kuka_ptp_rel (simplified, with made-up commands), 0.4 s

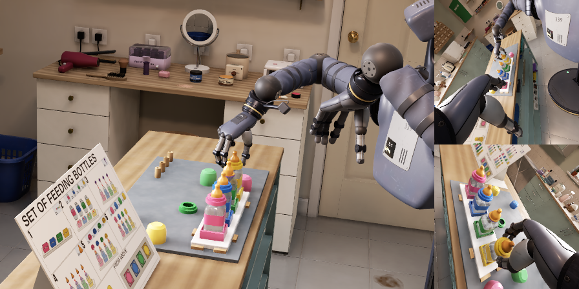R joints 111 90 -113 134 69 -56 33, 423 -313 123, 0 0 -100, 96 28 0, 42, tips 15 17 124, 24 75 125, 6 75 125, -10 43 56, -22 41 51. L joints 95 64 -55 115 127 -90 -21, 370 200 342, 0 0 -100, -9 100 0, 96, tips 15 12 123, 21 -106 124, 4 -106 125, -13 -107 122, -28 -104 102. Torso joints 661. Camera 1022 1429 784, -29 -91 -32, -96 28 7

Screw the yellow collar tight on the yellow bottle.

R: PTP_REL {A1 -0.82, A2 -1.52, A3 0.35, A4 2.07, A5 -6.51, A6 -4.12, A7 12.38}
R: GRIP(27.6)
